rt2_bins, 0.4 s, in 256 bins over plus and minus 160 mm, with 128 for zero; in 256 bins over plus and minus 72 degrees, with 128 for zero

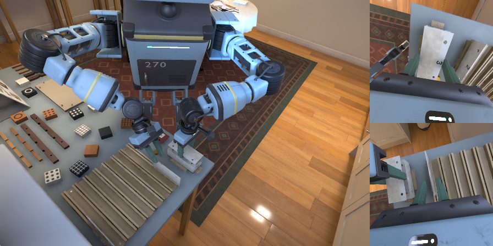R 517 -56 93, 41 40 -82, 69 -72 0, 24. L 470 56 71, 1 0 -100, 70 -72 1, 57. Base. Camera 993 -70 767, -69 14 -71, 12 99 8

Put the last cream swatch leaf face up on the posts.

0 126 128 108 128 128 129 199 128 128 125 128 128 128 136 128 128 128
